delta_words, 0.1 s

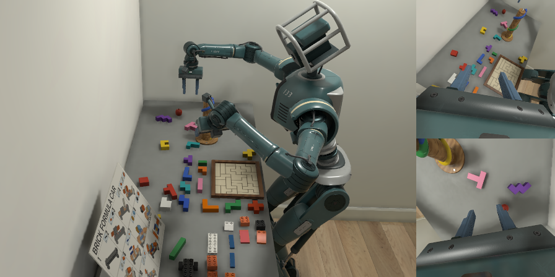R -53 969 2118, 0 100 -6, -100 1 7, 48. L 23 829 1477, -23 71 67, 94 0 33, 62. Base. Camera 1135, 2 50 87, 100 -3 0

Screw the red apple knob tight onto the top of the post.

R left 20 down 27 away 26 tipaway 1 ccw 9 L right 0
